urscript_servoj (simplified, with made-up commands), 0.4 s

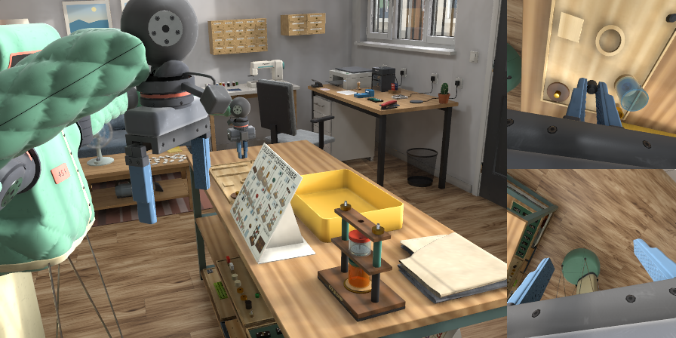R joints 146 81 -118 100 -77 116 -134, 587 -652 520, 0 0 -100, -43 -90 0, 110. L joints 88 91 -94 103 -92 84 -57, 599 722 154, 0 1 -100, 93 36 0, 14. Torso joints 648. Base. Camera 707 -1216 742, -3 95 -32, 100 2 -5
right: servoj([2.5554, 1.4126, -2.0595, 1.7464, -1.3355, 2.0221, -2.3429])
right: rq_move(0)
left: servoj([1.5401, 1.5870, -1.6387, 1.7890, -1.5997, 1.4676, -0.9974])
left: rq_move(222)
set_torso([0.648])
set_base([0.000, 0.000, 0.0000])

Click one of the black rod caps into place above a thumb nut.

left: servoj([1.5802, 1.5113, -1.5516, 1.8516, -1.5675, 1.5925, -0.8608])
left: rq_move(254)
set_base([0.000, 0.000, -0.0002])
